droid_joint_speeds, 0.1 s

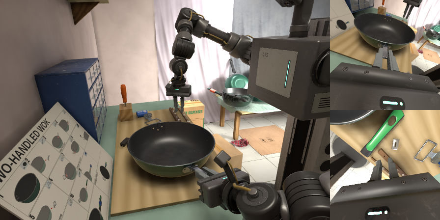R joints 121 18 -126 112 -55 18 -61, 489 -161 115, 0 0 -100, 87 -48 0, 18. L joints 92 66 -124 95 5 47 -112, 534 302 109, 20 -94 -29, -98 -21 0, 13. Torso joints 595. Base. Camera 695 733 475, -14 -92 -36, -98 17 -5

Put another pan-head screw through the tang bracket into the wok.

[-0.23, 0.39, 0.00, 0.18, -0.14, -0.34, -0.23, 0.83, -0.02, 0.00, 0.00, -0.01, 0.02, 0.01, -0.01, 1.00, 0.007, 0.000, 0.000, 0.00]
